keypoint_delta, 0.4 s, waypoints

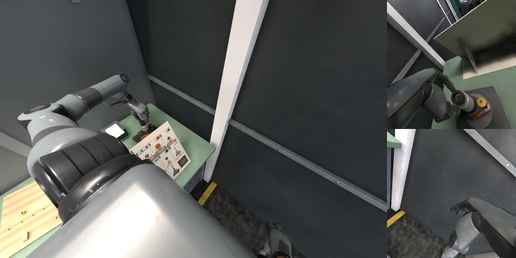R 306 712 -23, -1 100 1, 64 0 76, 96, tips 17 -13 122, 29 106 123, 6 107 125, -18 107 121. L -306 579 528, 0 100 0, -97 0 24, 18, tips 17 -23 123, 26 -71 125, 6 -44 75, -13 -40 67. Base. Head 40 52. Camera 1545, 0 78 62, 100 0 0

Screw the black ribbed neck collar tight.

R500500500500501501500500501t500500500i500500500m500500500r500500500 L498501497495499498505499501t500503500i500498500m500500499r500500500
